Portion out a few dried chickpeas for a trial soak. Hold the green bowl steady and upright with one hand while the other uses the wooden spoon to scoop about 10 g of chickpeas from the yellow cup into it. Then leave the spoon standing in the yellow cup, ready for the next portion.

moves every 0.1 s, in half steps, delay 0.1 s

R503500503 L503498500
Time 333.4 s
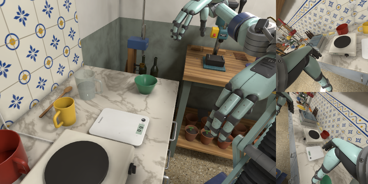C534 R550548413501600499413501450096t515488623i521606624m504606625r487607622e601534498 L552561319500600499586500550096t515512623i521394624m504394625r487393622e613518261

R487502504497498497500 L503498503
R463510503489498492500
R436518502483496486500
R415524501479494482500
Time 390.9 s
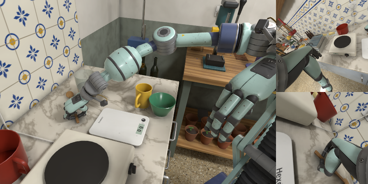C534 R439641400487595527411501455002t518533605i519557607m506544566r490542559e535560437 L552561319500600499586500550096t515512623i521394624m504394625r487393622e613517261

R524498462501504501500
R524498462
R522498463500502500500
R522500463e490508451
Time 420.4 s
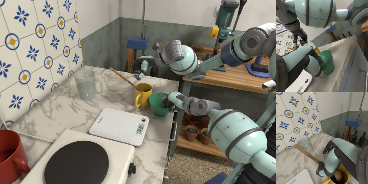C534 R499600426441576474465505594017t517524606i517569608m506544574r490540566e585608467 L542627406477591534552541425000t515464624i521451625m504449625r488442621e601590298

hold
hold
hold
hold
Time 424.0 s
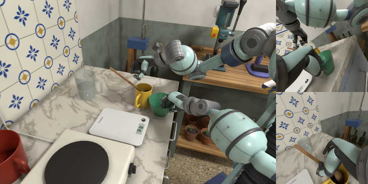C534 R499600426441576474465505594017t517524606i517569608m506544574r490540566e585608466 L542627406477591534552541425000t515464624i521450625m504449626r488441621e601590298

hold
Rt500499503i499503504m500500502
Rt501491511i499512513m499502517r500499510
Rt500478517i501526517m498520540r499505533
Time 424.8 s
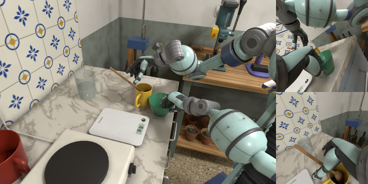C534 R499600426441576474465505594085t517493624i520602625m504584624r489574621e585608467 L542627406477591534552541425000t515464624i521450626m504449626r488441621e601590298

Ri501502500r500513498
hold
hold
hold
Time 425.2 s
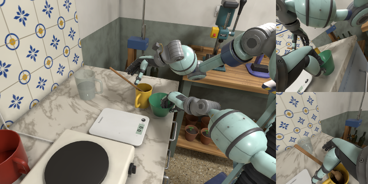C534 R499600426441576474465505594096t515488623i521606624m504606626r488606622e585608467 L542627406477591534552541425000t515464624i521450626m504449626r488442621e601590298

R503500503497498500500i500497501
R499502507492494500500t500503501i500492502m500496500r500496500
R494506514484488502500t500506501i500489501m500493500r500493500
R490508521480482503500t500509501i500489500m500490500r500491500
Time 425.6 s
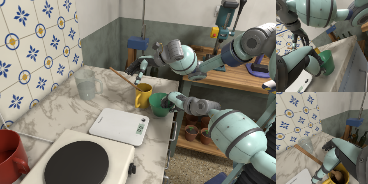C534 R499600426442576471463508593096t515489623i521602625m504605625r488605622e587609467 L542627406477591534552541425000t515463624i521450626m504449626r488441621e601590298

R489510526475480503500t499510501i500490500m500490500r500490500
R489510526472478503500t499511500i500490500m500490500r500490500
R488510524472478503500t500511500i500489500m500490500r500489500e516506498 Li499504499
R486508523473478502500t500510500i500489500m500489500r500489500
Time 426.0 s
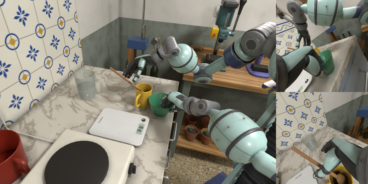C534 R496602430446567449450523583073t515501625i521588626m504592625r488593622e596613467 L542627406477591534552541425000t515463624i521450626m504449626r488442621e601590298

R489508520475478500500t500509500i500494500m500489500r500489500
R490508518473478499500t500510500i500495500m500489500r500490500
R492506517475478497500t500509500i500496500m500495500r500495500
R493504513476476496500t500502500m500496500r500496500
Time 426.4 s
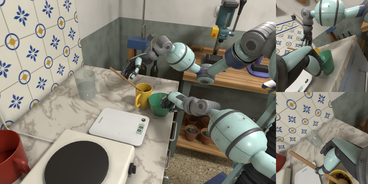C534 R493604434457555428437539567049t515514625i521577626m504578626r488579622e600614467 L542627406477591534552541425000t515463624i521449626m504449626r488442621e601590298

R494504509474476495500t500502500
R496504507476476493500t500503499i500497499m500497499
R496502507476476493500t500501500i500500499m500499500
R496502507476476493500t500501500i500501500
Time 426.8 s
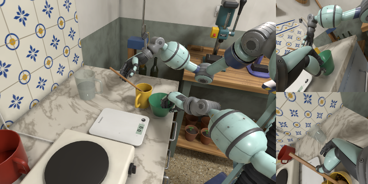C534 R492604435473541413428552546040t515519625i521573625m504574625r488575622e598612468 L542627406477591534552541425000t515463624i521449626m504449626r488442621e601590298

R494504506474476492500m500501500
R496502504474476492500
R496502504477476492500
R496504504477476492500
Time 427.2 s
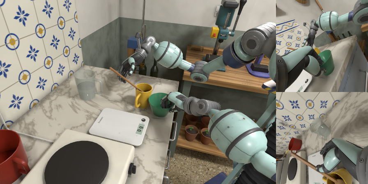C534 R491604436493524403425563521040t515519625i521574625m504574625r488575622e591610468 L542627406477591534552541425000t515463624i521449626m504449626r488442621e601590298

R496504504476476493500
R496504504476476493500
R497504503479476493500
R499502501480480495500
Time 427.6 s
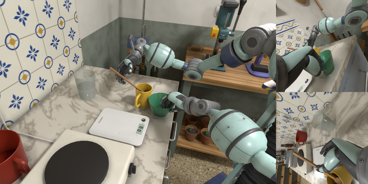C534 R491605436512506401428569495040t515519625i521574625m504574625r488575622e583606467 L542627406477591534552541425000t515463624i521449626m504449626r488442621e601590298

R499500501484484496500
R501500501491492497500
hold
R506498500500500500500
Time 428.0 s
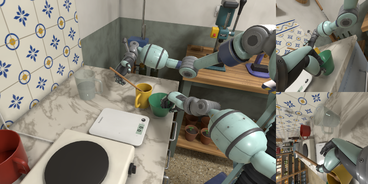C534 R490605437524494403432570479040t515519625i521574625m504574625r488575622e576603466 L542627406477591534552541425000t515463624i521449626m504449626r488442621e601590298

hold
R503500500
hold
hold
